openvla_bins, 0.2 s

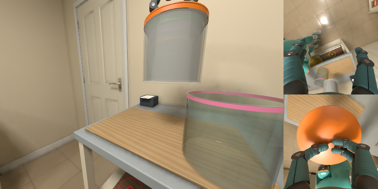R 86 -195 257, 7 98 16, 100 -5 -7, 7, tips 0 -14 131, 12 12 133, -12 8 132. L -380 -178 -50, 0 98 18, -51 -16 85, 126, tips 0 75 145, 12 -74 147, -12 -74 147. Base. Head -35 10. Camera 1086, 0 -98 -18

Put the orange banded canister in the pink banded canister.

128 128 128 128 128 128 0 128 128 128 128 128 128 128 128 128 128 128 128 128 128 128 255 128 128 128 128 128 128 128 128 128 117 124 126 128 128
